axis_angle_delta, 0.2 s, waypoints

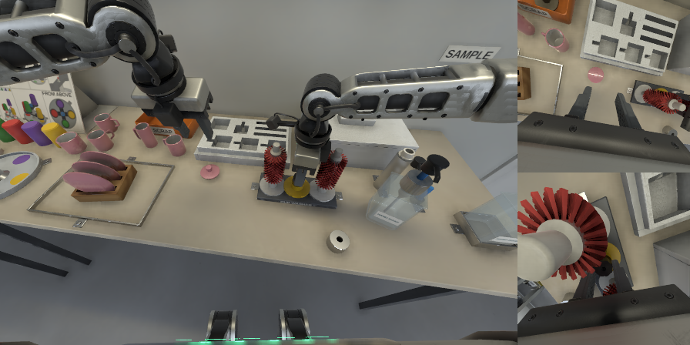R 414 -111 68, 0 0 -100, 96 -28 0, 30. L 443 127 186, 30 -8 -95, -16 -99 3, 44. Base. Head -1 50. Camera 117 -1 435, 64 -1 -76, -2 -100 0

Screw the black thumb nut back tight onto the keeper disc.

right position: 0.0 0.0 0.0; rotation: 0.00 0.00 -1.00 28.0; gripper: 2.0
left position: 0.0 0.0 0.0; rotation: 0.06 -1.00 0.05 0.3
base: 0.0 0.0 -0.1
head: -0.1 -0.2
